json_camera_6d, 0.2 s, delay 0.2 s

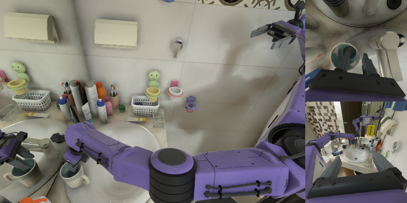R 457 -256 608, -92 38 -12, -37 -71 61, 94. L -315 257 615, -37 71 59, 34 -49 80, 39. Camera 684, 7 -79 -61
{"right": {"position": [0.457, -0.256, 0.608], "rotation": [-0.147, -0.601, -0.786, -0.366, -0.705, 0.607], "gripper": 0.094}, "left": {"position": [-0.315, 0.257, 0.615], "rotation": [-0.863, -0.501, 0.057, 0.338, -0.492, 0.802], "gripper": 0.039}}

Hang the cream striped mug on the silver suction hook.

{"right": {"position": [0.457, -0.256, 0.608], "rotation": [-0.146, -0.601, -0.786, -0.366, -0.705, 0.607], "gripper": 0.094}, "left": {"position": [-0.318, 0.263, 0.621], "rotation": [-0.862, -0.504, 0.055, 0.339, -0.492, 0.802], "gripper": 0.000}}
